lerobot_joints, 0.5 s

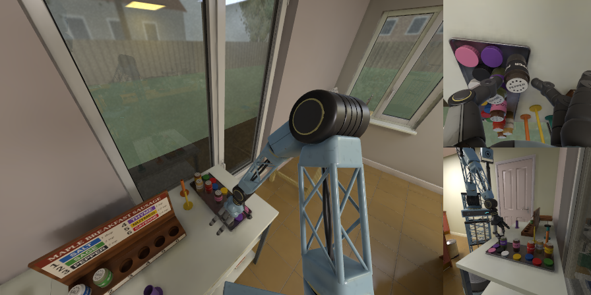R joints -4 34 23 132 -33 6 -90, 521 253 99, 11 22 -97, -81 58 4, 59, tips 0 -43 175, 30 124 158, 0 40 178, -30 123 158. Torso joints 706. Base. Camera 27 219 928, 81 14 -57, 17 -99 0
{"j1.pos": -4.3, "j2.pos": 34.5, "j3.pos": 22.6, "j4.pos": 131.7, "j5.pos": -32.8, "j6.pos": 6.2, "j7.pos": -89.7, "grip.pos": 39, "thumb_x.pos": 0.0, "thumb_y.pos": -42.7, "thumb_z.pos": 175.3, "index_x.pos": 30.3, "index_y.pos": 124.1, "index_z.pos": 157.6, "middle_x.pos": 0.0, "middle_y.pos": 39.7, "middle_z.pos": 177.5, "ring_x.pos": -30.3, "ring_y.pos": 123.4, "ring_z.pos": 158.2, "t1.pos": 705.7, "forward.pos": 0.0, "left.pos": 0.0, "turn_left.pos": 0.0}

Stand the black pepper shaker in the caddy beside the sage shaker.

{"j1.pos": -5.4, "j2.pos": 34.8, "j3.pos": 21.4, "j4.pos": 131.7, "j5.pos": -33.0, "j6.pos": 5.5, "j7.pos": -89.4, "grip.pos": 33, "thumb_x.pos": 0.0, "thumb_y.pos": -36.7, "thumb_z.pos": 176.3, "index_x.pos": 30.3, "index_y.pos": 124.3, "index_z.pos": 157.9, "middle_x.pos": 0.0, "middle_y.pos": 35.7, "middle_z.pos": 178.5, "ring_x.pos": -30.3, "ring_y.pos": 125.5, "ring_z.pos": 156.7, "t1.pos": 705.7, "forward.pos": 0.2, "left.pos": 0.0, "turn_left.pos": 0.0}
